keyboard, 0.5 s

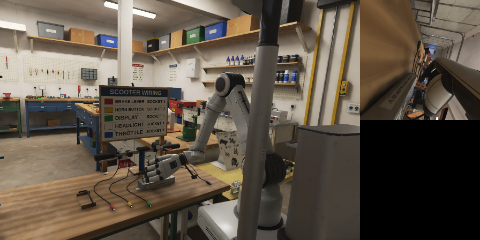R -150 468 1015, -85 44 29, -35 -6 -94, 13, tips 24 41 155, 25 89 157, 9 61 98, -14 60 85, -32 58 77. Camera 522, 1 16 99, 100 -5 0

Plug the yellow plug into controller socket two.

> d22 r17 s25 k9 e4 l12 x1 middle -1 1 4 ring 0 -1 6 little 0 -1 4
